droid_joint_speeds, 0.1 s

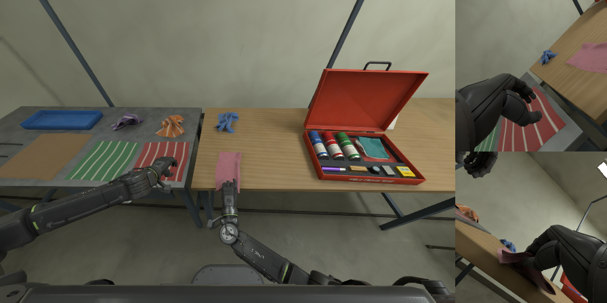R joints 2 10 -57 87 -96 -56 106, 461 10 34, 85 3 -52, 52 2 85, 0, tips 12 29 105, 18 42 105, 3 40 107, -10 37 102, -23 67 91. L joints 35 67 -66 121 3 -44 73, 496 232 102, 33 -6 -94, -92 17 -34, 24, tips 12 -21 104, 18 -58 105, 3 -57 105, -10 -58 102, -23 -60 91. Torso joints 769. Base. Head 0 49. Camera 130 2 636, 66 0 -75, 0 -100 0

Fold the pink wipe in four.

[-0.05, -0.08, 0.36, 0.57, 1.16, 0.32, -1.26, 1.00, 0.000, 0.000, 0.000, 0.000, 0.000, 0.000, 0.000, 0.000, 0.000, 0.000, 0.000, 0.000, 0.000, 0.000, 0.000, 0.00, 0.00, 0.00, 0.00, 0.00, 0.00, 0.00, 0.70, 0.000, 0.000, 0.000, 0.000, 0.000, 0.000, 0.000, 0.000, 0.000, 0.000, 0.000, 0.000, 0.000, 0.000, 0.000, 0.000, 0.000, 0.000, 0.00, 0.00, 0.00]
